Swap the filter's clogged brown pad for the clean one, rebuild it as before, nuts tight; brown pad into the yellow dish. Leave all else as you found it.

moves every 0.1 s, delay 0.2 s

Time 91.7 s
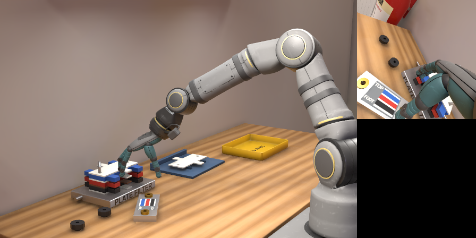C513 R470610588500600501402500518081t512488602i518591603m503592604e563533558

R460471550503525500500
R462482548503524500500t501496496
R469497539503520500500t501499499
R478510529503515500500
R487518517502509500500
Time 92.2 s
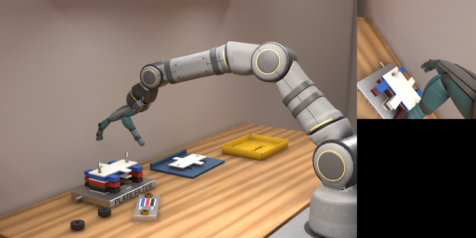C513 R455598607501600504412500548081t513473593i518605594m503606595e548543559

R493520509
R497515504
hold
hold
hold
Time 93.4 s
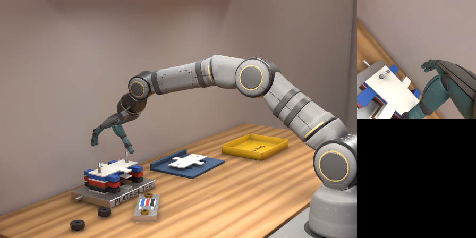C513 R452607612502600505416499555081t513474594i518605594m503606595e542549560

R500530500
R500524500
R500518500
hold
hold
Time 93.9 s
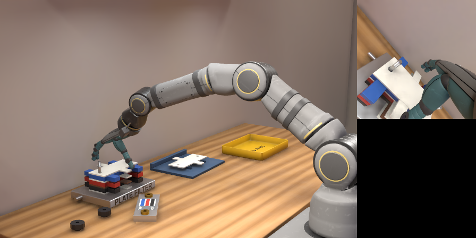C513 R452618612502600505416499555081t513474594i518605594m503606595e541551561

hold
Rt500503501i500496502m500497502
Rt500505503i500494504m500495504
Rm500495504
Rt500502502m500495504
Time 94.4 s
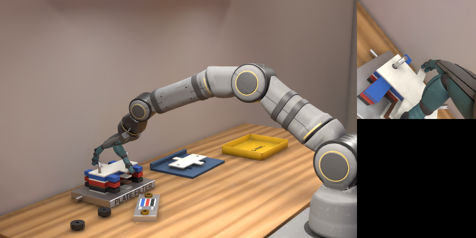C513 R452619612502600505416499555081t513475594i518603595m503605596e541551561

Rt500501501i500496503m500495503
Rt500498499i500499501m500499500
Rt500502500i500497501m500499499
Rt500506503i500496501m500498500
Rt500506503i500496501m500498500
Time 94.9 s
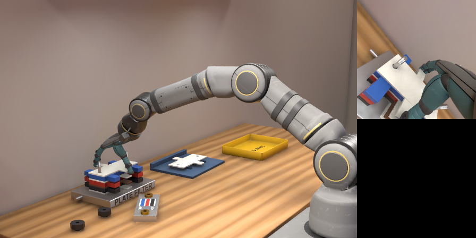C513 R452619612502600505416499555081t513477596i517599598m503599600e541551561

Rt500507503i500493503m500496502
Rt500507503m500496502
Rm500496502
hold
Ri500493503m500496501
Rt500505502
hold
R500499500t499503501
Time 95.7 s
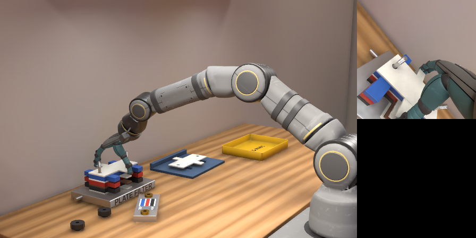C513 R452619612502600505416498555081t513481598i518598599m503598600e541551561

R500495500
R500490500
R500482501t499502501i500493503
R501475501
R501469501
R501467500m500497501
R500468496
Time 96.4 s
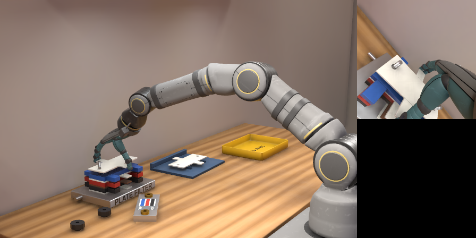C513 R452614612502600505416499555081t513480598i518597599m503598601e542550560

R499473489
R496482475
R494493460499500501500
R492505446
R491514437t500501500
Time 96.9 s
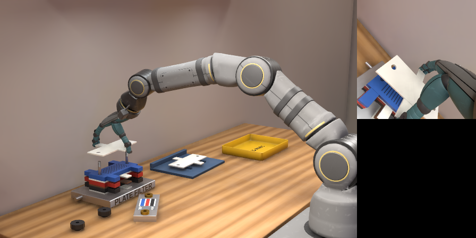C513 R451603607502600505416499555081t513480598i518597599m503598601e543545556

R491521433499500501500
R491525432
R491529435498501501500
R491533438e490501474
R492536446
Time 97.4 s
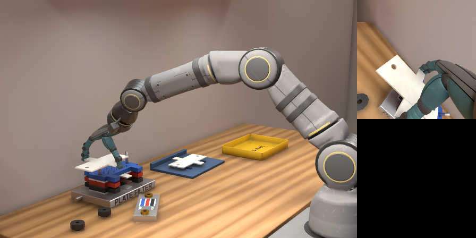C513 R447609582500600504417498555081t514480598i518597599m503598601e542541544

R494540455
R496538468499500501500
R498532481t498501500
R499522492
hold
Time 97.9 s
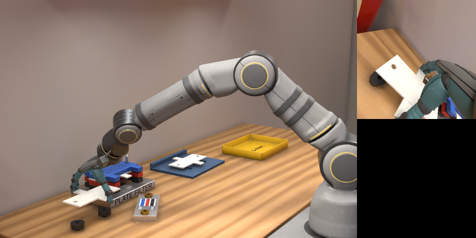C513 R444624562500600503417498556081t514480598i518597599m503598601e536544536

hold
hold
hold
R500504500
R500508500501500500500
R500511500
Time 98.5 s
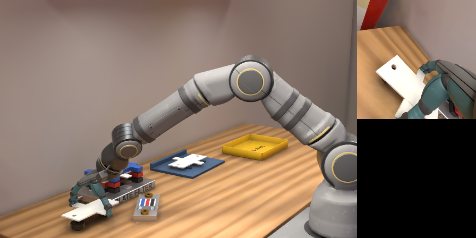C513 R444629561499600502417498556081t513480598i518597599m503598601e535545535

R501510501
R501507501
hold
hold
hold
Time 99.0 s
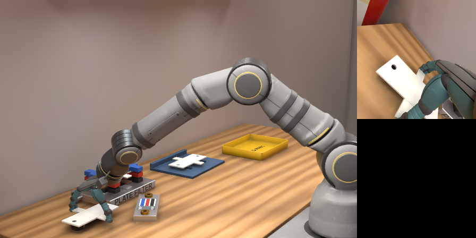C513 R444632561499600503417498556081t513480598i518597599m503598601e534546534

hold
Ri500496502m500498501
Rt499500500i500500501m500500501
Rt500499499i500501499m500501499
Rt498498499i500501499m500501499
Rt500497498i500501498m500502498
hold
Rt501499499m500501499
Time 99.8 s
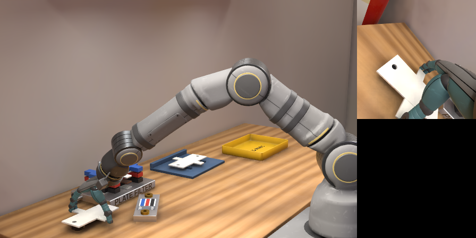C513 R444633561499600503417498556081t512478596i518600598m503600600e534546534

Ri500501500m500502499
R500496501t501498499i500503498m500503497
R500491501t501498499m500503498
R500482501
R501473502
R502465508
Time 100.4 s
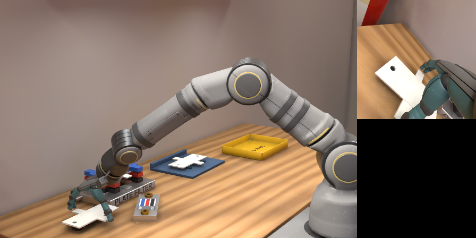C513 R443631561499600503417497556081t513475595i518603595m503604597e534546534

R503459517
R505458528t500505503i500496503m500494504
R507460540499500500500t500511507i500490507m500488507
R508464550t500511507i500490507m500487508
R509468557t500508505i500489507m500487505
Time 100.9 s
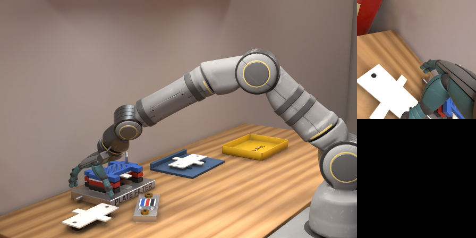C513 R445615568499600503417497556081t513479597i518600598m503599600e540540539

R510471562499500499500t500504502i500488505m500488502
R510474564t500506502i500488503m500495500
R511477565498499500500t500506502i500496501m500495500
R511481565i500497500
R510488560i500499500
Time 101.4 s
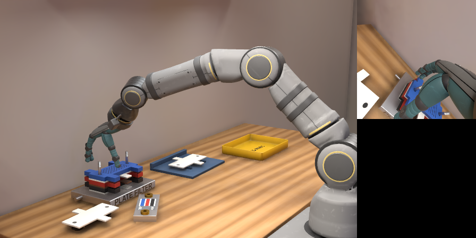C513 R449604592500600502417499556081t513490603i518583605m504584605e544541551

R509497551499500500500
R506506537t500505500
R504511523t500506501i500497500m500498500
R502512511t500503500i500499500m500499500
Rt500501500
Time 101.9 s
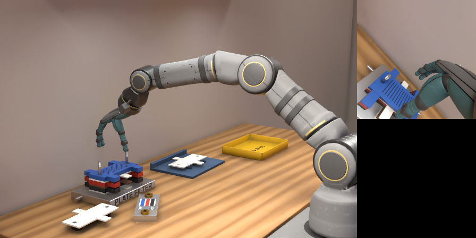C513 R452603611500600500417500555073t513496604i518581605m504582605e544548561

hold
Ri500501500
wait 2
R500504501t500501500i500499500m500499500
R500510501t500510501i500493501m500496500
R500519501t500502500i500498500m500497500
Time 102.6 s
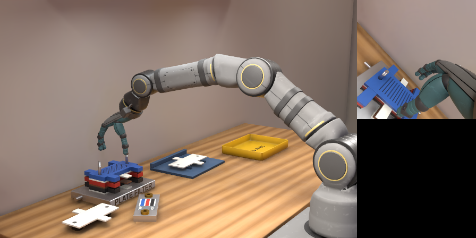C513 R452605612500600500417500555072t513497605i518582605m504581605e544548561

R500526500t500508501i500495501m500496501
R500529500t501519499i500487500m500493500
R501530500t500498499i500500499m500501500
R501524500i500504499m500502500
R501517500
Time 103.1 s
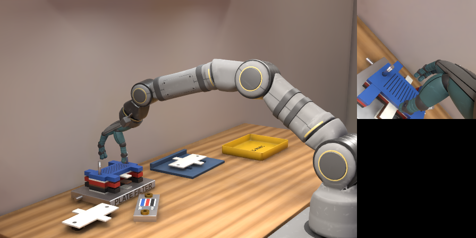C513 R452613612500600500417500555049t513511605i518571606m504575605e542551562

R500509500500500500500
Rt500498500
hold
Rt500505500i500497500m500497500
Rt500506500i500495500m500495500
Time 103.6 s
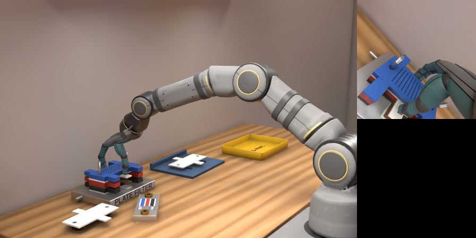C513 R452619612500600500417500555065t513500604i518578605m504578605e542552563

Rt500506500i500495500
Rt500506500i500495500m500495500
Rt500505500i500495500m500495500
Rt500501500i500499500m500495500
Rm500495500
Rt500513500i500492500m500497500
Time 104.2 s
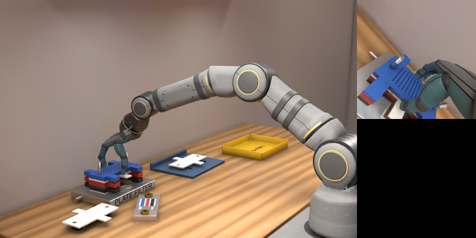C513 R452619612500600500417500555054t513506604i518573605m504572605e542552563

Rt501527496i499483499m500493499
Rt503537491i499477496m500489498
Rt503535491m500488498
Ri500476496m500487498
Rt503534491
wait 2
R501494501
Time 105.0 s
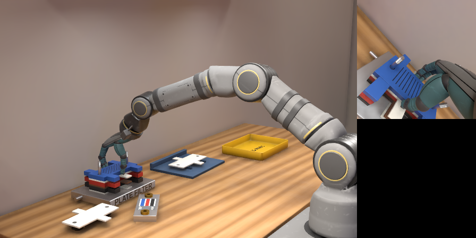C513 R452619612500600500417500555050t513509605i518571605m504572605e542552563

R501487501
R500477501
R500470500
R500466500
R501466500
R505469501500499500500
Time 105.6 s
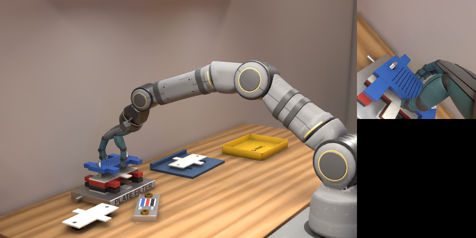C513 R452611612500600500417500555050t513509605i518571605m504572605e543550562

R512474502500498500500
R526485504500496500500
R540496506500494500500
R554509509500492500500
R562519510499490500500
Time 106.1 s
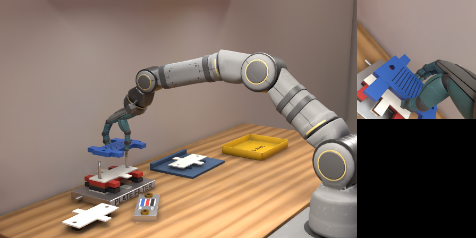C513 R458602613500600500415500552050t513509605i518571605m504572605e549544561

R567527511499489500500
R567531511499489500500
R566534510500490499500e546494516
R562537510500491499500e544501518
R555540508500492499500e539507520
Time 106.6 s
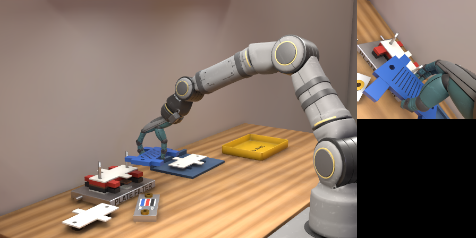C513 R484612617499600500408500540050t513509605i518571605m504572605e567536565

R546542508499493500500e532512521
R533541505499494500500
R521537504
R510528502
R504519501
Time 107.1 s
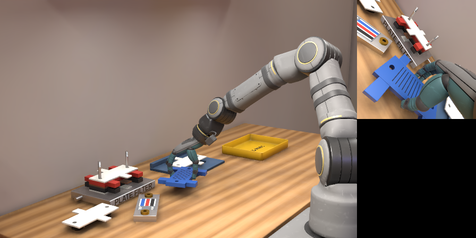C513 R502629619500600499405500531050t513509605i518571605m504572605e580540573

hold
hold
hold
hold
R500500500t503527494i499481497m500490498
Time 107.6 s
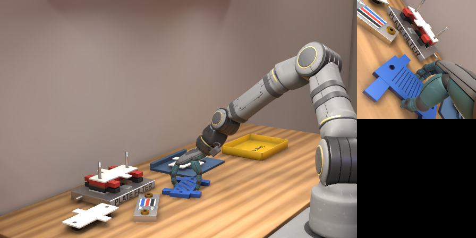C513 R503634619500600499405500530050t513509605i518571605m504572605e580542575

Rt501509500i499494500m500497500
Rt500499500i500501500m500501500
Rm500502500
Rt500499500i501502500m500502500
Rt500499500i500502500m500503500
Rt500494499i500506500m500505500
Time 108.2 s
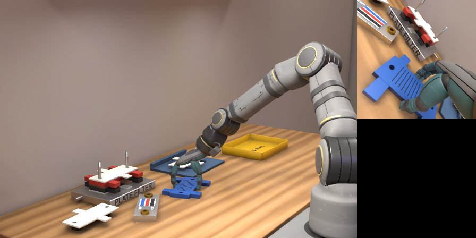C513 R503634619500600499405500530055t513506605i518574605m504574605e580542575

Rt500494499
R500499500t500495500i500505500m500504500
R500494500t500492500i500508500m500507500
R498487500t500489499i500512498m500512499
R494475499500501500500t500485496i499515494m500516496
R487464498501502500500t500484494i499516491m500518492
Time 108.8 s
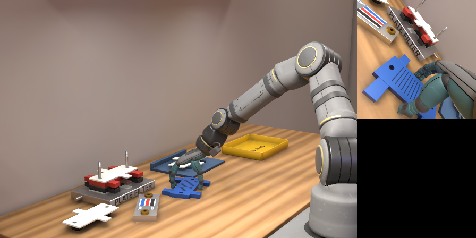C513 R503633619500600499405500530073t513498604i518584606m503582606e580542575

R478457496501503500500t499483491i500518488m500518489
R470455495501505500500t499487492i500514490m500512492
R460456494501506500500i500508493m500505496
R452457493502508500500t501497497i500504496
R445459491502509500500i500500498
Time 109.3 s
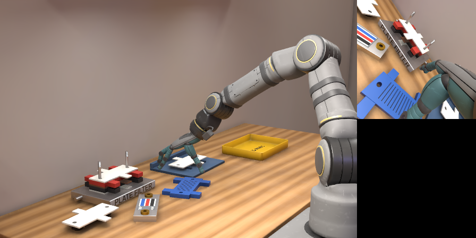C513 R496618618500600500406500534081t512475595i518604596m503606595e575536567

R442462490502509500500
R439466490502509500500
R438471490503510500500
R439478490503510500500
R443487490503509500500
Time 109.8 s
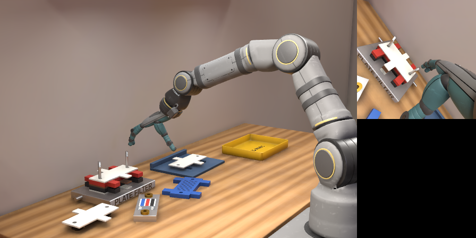C513 R473603615501600502411500545081t513473593i518605594m503606595e559538562

R453499492502507500500
R465510494501505500500
R479517497501503501500
R490518499501502501500
R496513500
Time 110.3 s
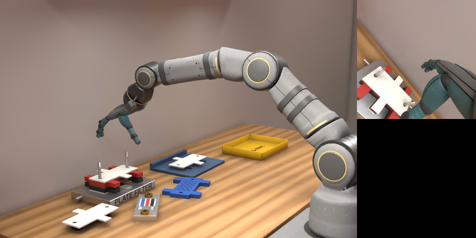C513 R454601612502600505416499554081t513473593i518605594m503606595e544547560

hold
hold
hold
hold
R501506500
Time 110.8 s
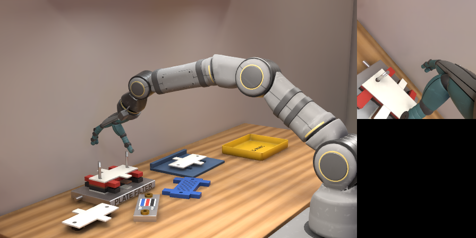C513 R452605611501600506417498555081t513473593i518605594m503606595e543548560

R501513500
R501524500
R501533500
R501538501
R501538501
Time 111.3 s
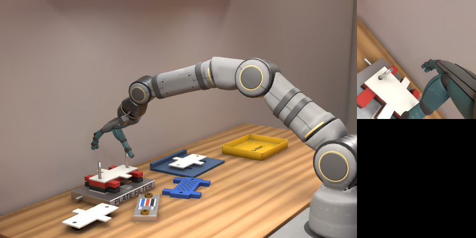C513 R452611611501600506417498555081t513473593i518605594m503606595e542549560

R500531500
R500523500
R500512500
hold
hold
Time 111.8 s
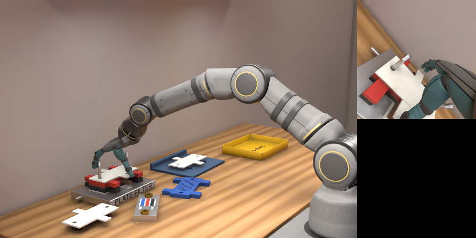C513 R452623611501600506417498555081t513473593i518605594m503606595e540552561

R501500500t500502502i500497503m500498502
Rt500504503i500495504m500496504
Rt500504503i500494504
Rt500503502i500493504m500495503
Rt500502502m500494504
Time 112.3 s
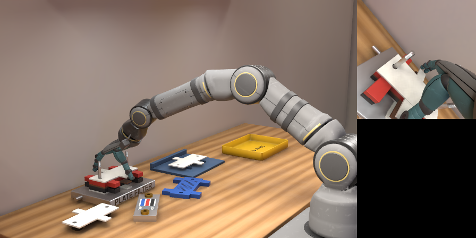C513 R452623611501600506417498555081t513476596i517601597m503603598e540552561

Rt500501501i500499501m500497502
Rt500501500i500498501m500499500
Rt500504501i500496502
Rt500506502i500493502m500498499
Ri500494502m500498500
